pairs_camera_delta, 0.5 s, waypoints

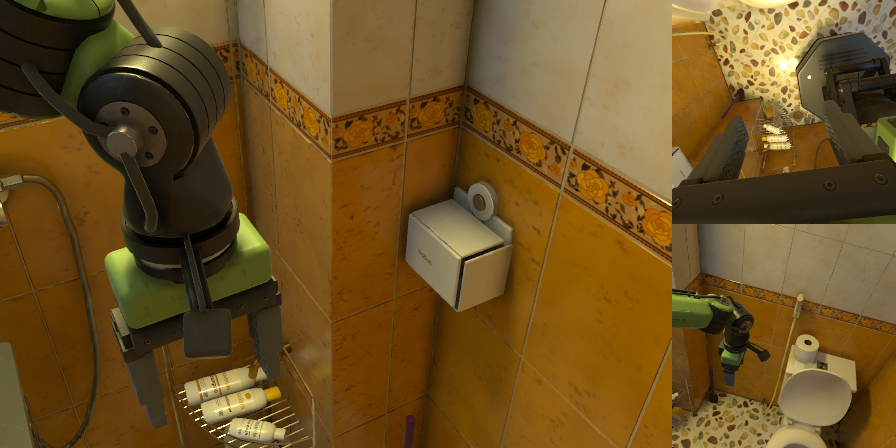R -91 114 489, 2 80 60, -88 30 -38, 77. Camera 1404, 0 -81 -59

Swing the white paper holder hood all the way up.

position x=+39 y=-3 z=+105 rotation rx=+5.6 ry=+6.0 rz=-8.3 grip=-77
